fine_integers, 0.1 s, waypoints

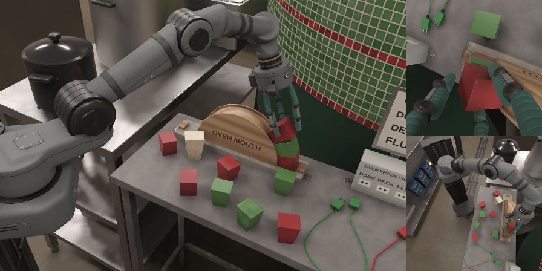R 738 209 163, 30 -24 -92, -90 -39 -19, 57. Base. Camera 319 -624 819, 16 77 -62, 98 -17 3
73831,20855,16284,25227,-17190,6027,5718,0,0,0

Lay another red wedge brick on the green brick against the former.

73541,21093,15708,25142,-17303,6027,4613,-4,4,2
